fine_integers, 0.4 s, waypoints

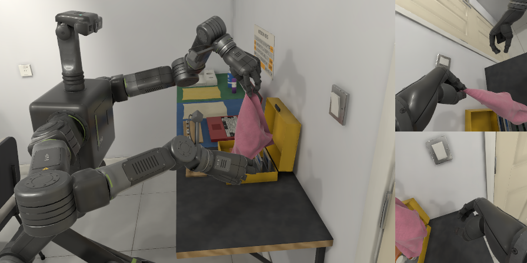R 530 -211 229, 31 73 -61, 92 -39 1, 20, tips 15 29 125, 24 64 126, 6 65 125, -10 41 63, -22 39 57. L 576 -31 388, 36 14 -92, -54 84 -8, 0, tips 13 -39 125, 23 -47 125, 2 -49 126, -10 -43 56, -22 -42 51. Base. Camera 460 -1028 713, -5 91 -41, 100 3 -5
52952,-21145,22919,-20458,-13611,-10054,1970,1496,2943,12470,2362,6361,12570,613,6466,12549,-980,4104,6257,-2198,3949,5672,57610,-3063,38774,-7986,26306,469,0,1271,-3922,12519,2301,-4700,12462,170,-4880,12612,-975,-4265,5556,-2185,-4182,5060,0,0,0

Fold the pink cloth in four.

52780,-21575,22863,-20250,-13498,-10186,2592,1518,2614,12436,2363,6649,12559,613,6754,12536,-991,4113,6569,-2148,3975,5834,57695,-3322,38770,-7551,26123,463,0,1738,-6021,11785,2061,-3930,12145,465,-3801,12091,-1003,-4233,5618,-2112,-4098,5137,5,3,0
